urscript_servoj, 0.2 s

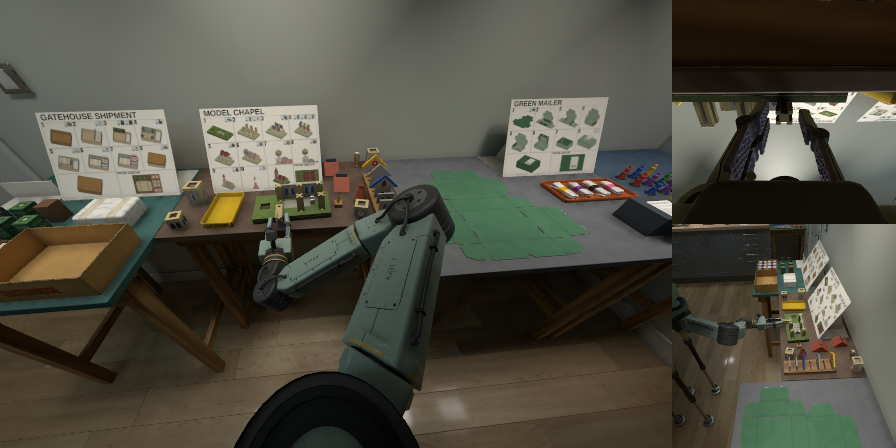R joints 36 101 -125 133 -14 -94 -57, 769 124 874, 100 5 0, -5 100 0, 38. Torso joints 610. Base. Head -5 43. Camera 239 -7 1345, 73 -7 -68, -9 -100 0
servoj([0.6325, 1.7592, -2.1741, 2.3153, -0.2400, -1.6459, -1.0013])
rq_move(174)
set_torso([0.610])
set_base([0.000, 0.000, 0.0000])
set_head([-0.0887, 0.7457])

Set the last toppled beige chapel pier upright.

servoj([0.6297, 1.7599, -2.1653, 2.2789, -0.2315, -1.6107, -0.9992])
